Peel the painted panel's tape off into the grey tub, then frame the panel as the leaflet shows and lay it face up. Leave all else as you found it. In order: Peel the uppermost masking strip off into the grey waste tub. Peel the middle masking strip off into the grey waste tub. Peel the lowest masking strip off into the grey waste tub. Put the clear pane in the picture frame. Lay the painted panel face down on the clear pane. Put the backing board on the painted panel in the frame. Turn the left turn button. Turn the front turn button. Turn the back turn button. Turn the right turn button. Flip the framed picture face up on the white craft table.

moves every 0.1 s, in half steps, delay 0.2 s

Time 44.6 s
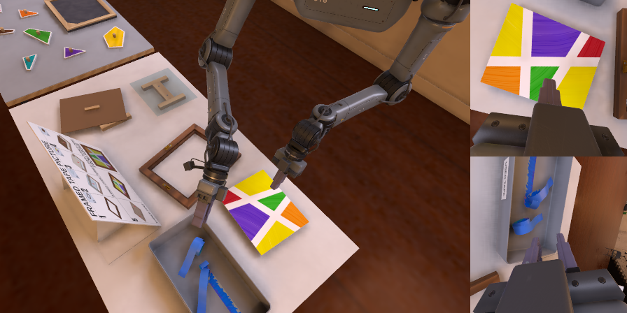C554 R487702340471569434472428437030e495653465 L546719380465587465429500571000e642663446

hold
R500496500 L500496500
R500482500e502484500 L500482500e500482500
R500466500e502466500 L500466500e500464500
R500456498e502456500 L498456500e500456500
R500454500e500458500 L498454500e500458500
R500458500e500460500 L500458500e500460500
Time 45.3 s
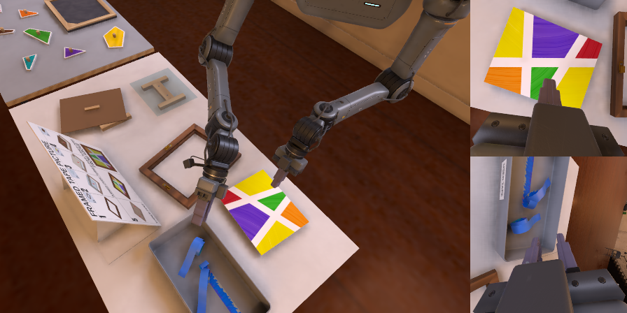C554 R487698339471569434472428437030e495649465 L546714380465587465429500571000e642659446

R500472500e502462500 L500470500e500462502
R502488500
hold
R500500502
hold
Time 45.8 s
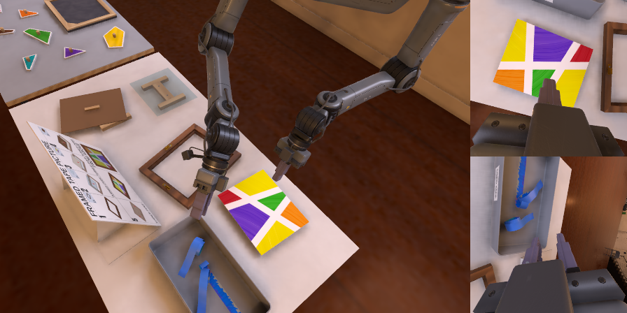C554 R487689339471569434472428437030e495639465 L546705380465587465430500571000e641649446

hold
B500500499
B496497493
B489492481
B482486468
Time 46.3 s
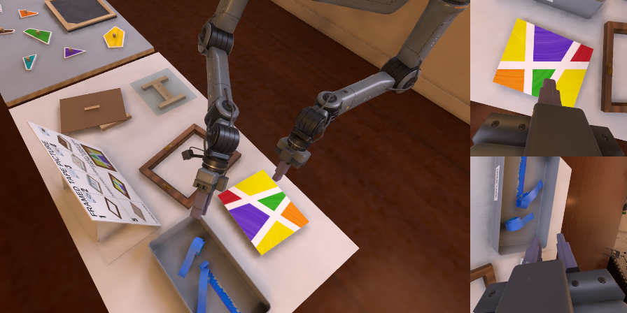C554 R487689340471569434472428437030e495640465 L546705380465587465430500571000e642650446

B475481455
B468477445
B463473437
B460471431
B458470427
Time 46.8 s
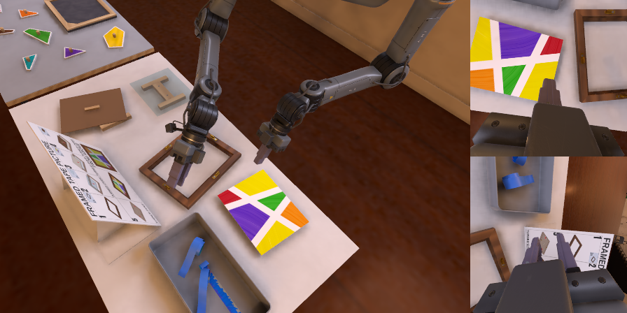C554 R468689363463569438465428440030e491640492 L532705396461587469438500579000e633650452

B457471427
B458471429
B461473433
B465475439
B471479449
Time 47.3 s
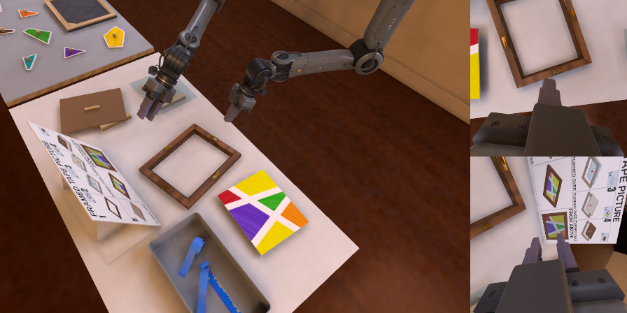C554 R434689434447569451449428453030e493640546 L504705448454587482464500593000e619650469

B477483460
B484488472
B492494485
hold
hold
